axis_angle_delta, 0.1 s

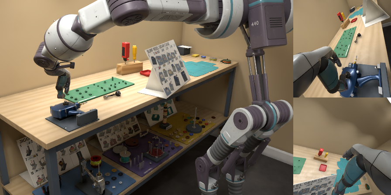R 597 68 567, 0 0 -100, 100 0 0, 119, tips 21 -14 152, 30 130 154, 6 130 155. L 314 799 108, 3 0 -100, -90 43 -2, 18, tips 24 -31 134, 25 -85 135, 8 -54 93. Base. Camera -923 989 584, 83 -42 -37, -44 -90 3

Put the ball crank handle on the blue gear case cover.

right position: 0.0 0.0 0.0; thumb: 0.0 0.0 0.0
left position: 0.0 0.0 1.3; rotation: -0.93 0.35 -0.07 0.2; gripper: 1.8; thumb: 0.0 0.1 0.0; index: 0.0 0.0 0.0; middle: 0.0 0.0 0.0
base: 0.0 0.0 0.0
